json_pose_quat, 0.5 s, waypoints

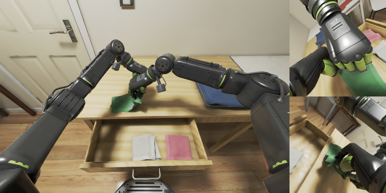R 488 35 901, 7 4 -100, 2 100 4, 3, tips 14 39 124, 19 58 124, 4 57 126, -13 51 121, -28 53 109. L 563 16 902, -8 -5 -100, 3 100 -5, 0, tips 15 -34 125, 22 -50 126, 3 -47 126, -12 -46 122, -27 -49 110. Base. Head 0 49. Camera 102 0 1346, 66 0 -75, 0 -100 0
{"right": {"position": [0.488, 0.035, 0.901], "rotation": [0.037, 0.011, 0.999, 0.021], "gripper": 0.003, "thumb": [0.014, 0.039, 0.124], "index": [0.019, 0.058, 0.124], "middle": [0.004, 0.057, 0.126], "ring": [-0.013, 0.051, 0.121], "little": [-0.028, 0.053, 0.109]}, "left": {"position": [0.563, 0.016, 0.902], "rotation": [0.038, -0.015, -0.999, 0.023], "gripper": 0.000, "thumb": [0.015, -0.034, 0.125], "index": [0.022, -0.050, 0.126], "middle": [0.003, -0.047, 0.126], "ring": [-0.012, -0.046, 0.122], "little": [-0.027, -0.049, 0.110]}, "base": [0.000, 0.000, 0.000], "head": [0.001, 0.852]}

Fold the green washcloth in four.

{"right": {"position": [0.484, 0.065, 0.966], "rotation": [0.036, 0.006, 0.999, 0.009], "gripper": 0.000, "thumb": [0.020, 0.073, 0.105], "index": [0.020, 0.042, 0.117], "middle": [0.005, 0.043, 0.120], "little": [-0.028, 0.054, 0.109]}, "left": {"position": [0.559, 0.048, 0.967], "rotation": [0.037, -0.009, -0.999, 0.032], "thumb": [0.020, -0.072, 0.106], "index": [0.018, -0.029, 0.115], "middle": [0.005, -0.037, 0.120], "ring": [-0.012, -0.047, 0.122]}, "head": [0.000, 0.852]}
